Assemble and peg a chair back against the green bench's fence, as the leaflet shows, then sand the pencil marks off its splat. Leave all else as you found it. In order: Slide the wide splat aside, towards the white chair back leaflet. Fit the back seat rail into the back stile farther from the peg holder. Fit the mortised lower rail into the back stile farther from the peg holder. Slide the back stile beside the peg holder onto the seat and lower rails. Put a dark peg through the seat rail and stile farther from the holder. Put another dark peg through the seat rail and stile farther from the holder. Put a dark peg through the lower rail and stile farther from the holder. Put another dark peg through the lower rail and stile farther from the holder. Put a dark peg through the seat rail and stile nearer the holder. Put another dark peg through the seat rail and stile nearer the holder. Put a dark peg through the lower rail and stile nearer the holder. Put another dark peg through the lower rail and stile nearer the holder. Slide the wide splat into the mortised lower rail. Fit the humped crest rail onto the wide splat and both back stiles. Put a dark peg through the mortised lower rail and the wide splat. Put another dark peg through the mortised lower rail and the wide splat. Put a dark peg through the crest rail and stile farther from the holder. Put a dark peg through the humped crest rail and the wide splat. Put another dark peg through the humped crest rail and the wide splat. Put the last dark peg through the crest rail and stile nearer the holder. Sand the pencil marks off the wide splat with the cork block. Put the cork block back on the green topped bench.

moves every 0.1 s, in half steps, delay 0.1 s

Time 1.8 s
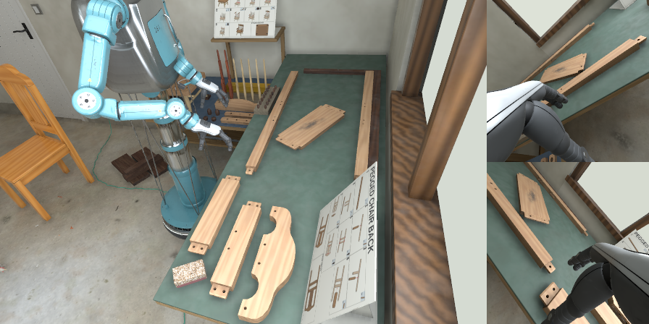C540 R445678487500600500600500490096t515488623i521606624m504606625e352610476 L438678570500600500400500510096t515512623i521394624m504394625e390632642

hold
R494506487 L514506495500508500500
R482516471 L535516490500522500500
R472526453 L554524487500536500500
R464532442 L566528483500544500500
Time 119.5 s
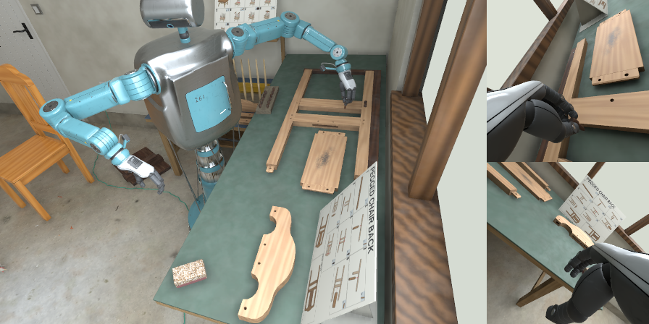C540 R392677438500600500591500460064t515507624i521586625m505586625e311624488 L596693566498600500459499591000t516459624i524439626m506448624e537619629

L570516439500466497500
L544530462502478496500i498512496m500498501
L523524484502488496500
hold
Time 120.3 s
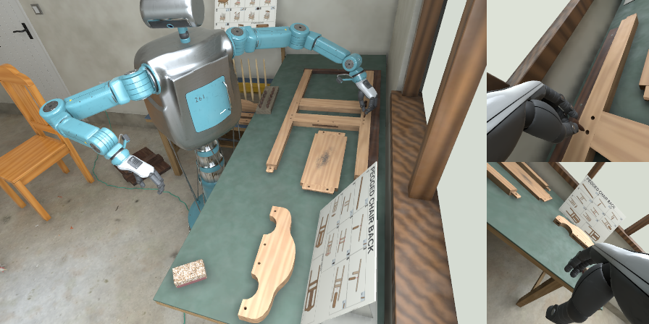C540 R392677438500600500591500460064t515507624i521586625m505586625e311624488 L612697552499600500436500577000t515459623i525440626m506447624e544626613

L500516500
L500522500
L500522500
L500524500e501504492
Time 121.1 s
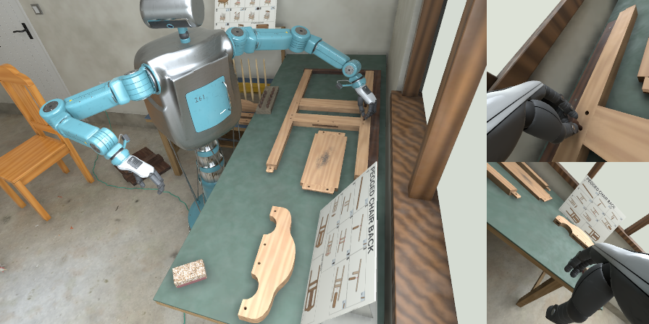C540 R391677438500600500591500460064t515507624i521586625m505586625e311624488 L612704552500600500436500577000t514459623i524440626m506448623e545629610

Lt504488496m501497502
hold
hold
Lt502493498i498506498m500499501
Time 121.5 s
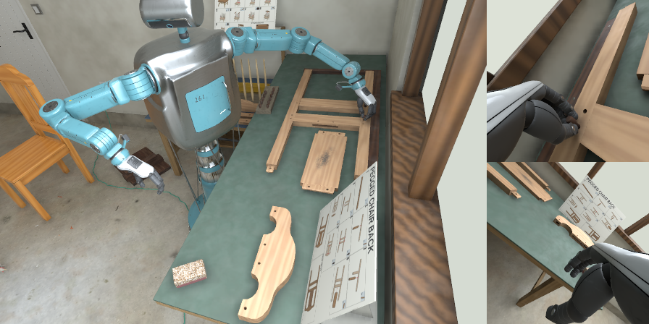C540 R391677438500600500591500460064t515507624i521586625m505586625e311624488 L612706552500600500436500577001t514460623i524441625m506447624e545630609

Lt499500500i500501500m499500500
Lt500501500i500499500m500499500
Lt500501500i500498500m500498500
Lt500502500i500497500m500497500
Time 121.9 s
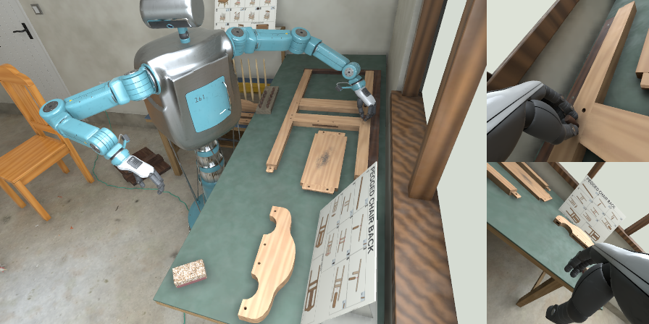C540 R392677438500600500591500460064t515507624i521586625m505586625e311624488 L612707552500600500436500577002t513461624i524441626m506447624e545630609

Lt500503500i500495500m500497500
Lt501508500i500492500m500492500
Li500492500m500492501
Lt502507500
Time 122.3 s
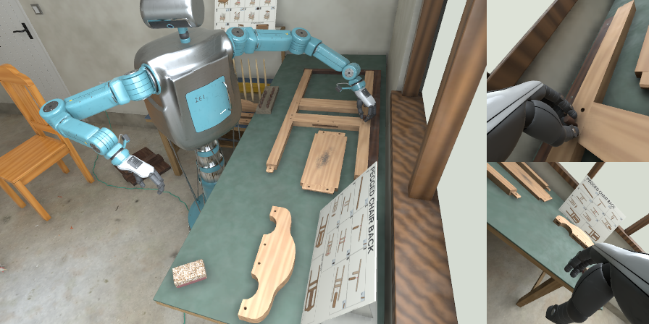C540 R392677438500600500591500460064t515507624i521586625m505586625e311624488 L612707552500600500436500577009t513464624i524437625m506443624e545630609

Li500496500
L500490500
L500470500i499500500m501499500
L503456498i500504500
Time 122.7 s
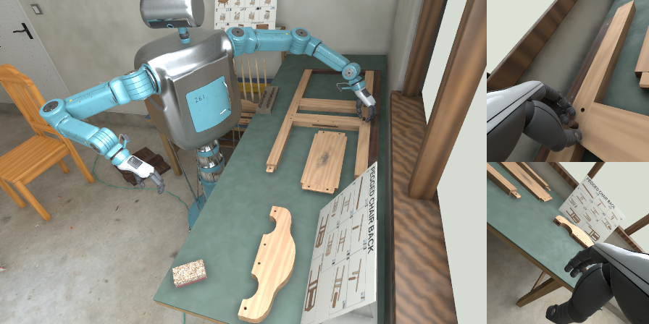C540 R392677438500600500591500460064t515507624i521586625m505586625e311624488 L612707552500600500436500577022t515471624i524430625m506437625e545630609

L505460494i500505500
L511472488
L515490480
L513498481i500501500
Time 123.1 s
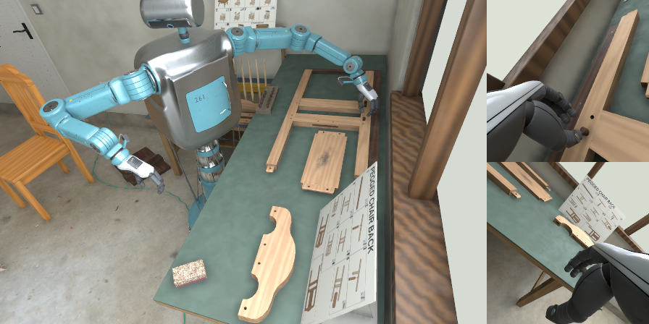C540 R392677438500600500591500460064t515507624i521586625m505586625e311624488 L613699551500600500436500577021t515471624i524435625m507436625e545627610

L508502490
hold
hold
hold
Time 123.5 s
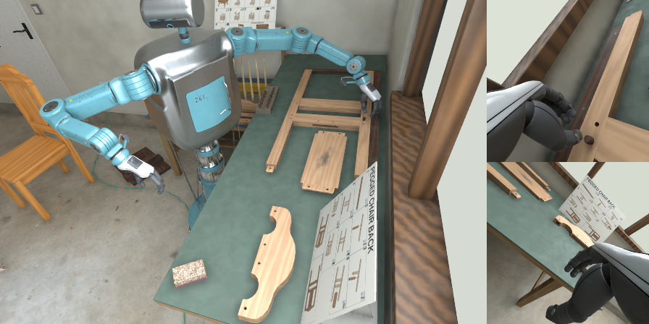C540 R392677438500600500591500460064t515507624i521586625m505586625e311624488 L615699548499600500436500577020t515471624i524436625m507436625e546628607

hold
L473496521500514500500
L446492545500530500500
L422494569499542498500
L408498581500550500500
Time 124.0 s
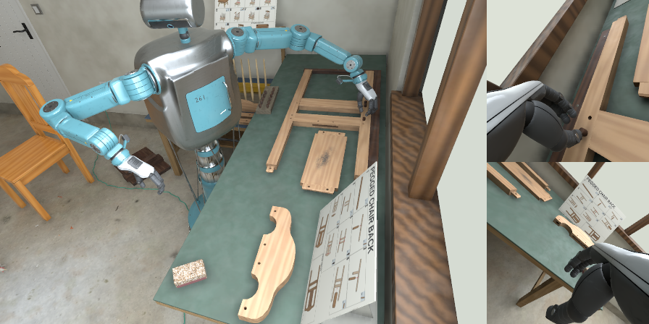C540 R392677438500600500591500460064t515507624i521586625m505586625e311624488 L610698553500600500444500583020t515471624i524436625m507436625e544626614

L402498590498554501500
L401498592498554501500
L401498596500552503500
L402500598501552502500
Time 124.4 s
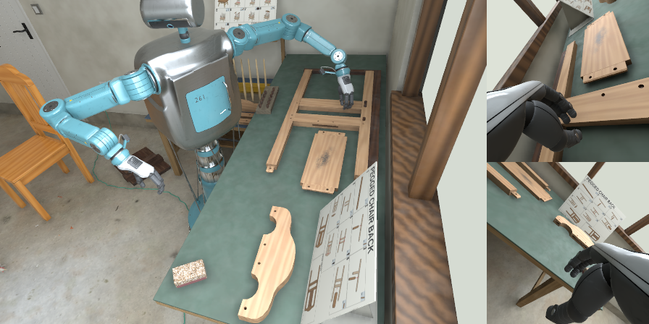C540 R392677438500600500591500460064t515507624i521586625m505586625e311624488 L590698571501600500478500598020t515471624i524436625m507436625e535618632

L404500596501552502500e457462550
L404500596500552503500e455468544
L405500598500550503500
L405502601500550503500
